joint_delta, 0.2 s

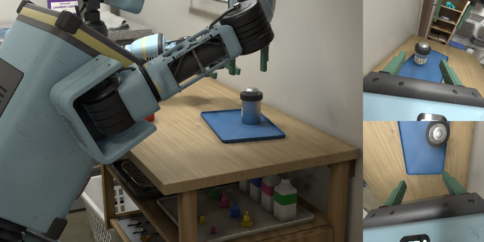R joints 152 16 -97 75 -65 97 156, 564 -74 188, -1 0 -100, 99 -13 -1, 85. L joints 112 45 -73 80 -28 56 -75, 625 127 132, 7 -98 -20, -100 -7 1, 80. Torso joints 268. Base. Camera -386 -1380 543, 47 83 -30, 87 -50 -2

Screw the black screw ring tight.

done
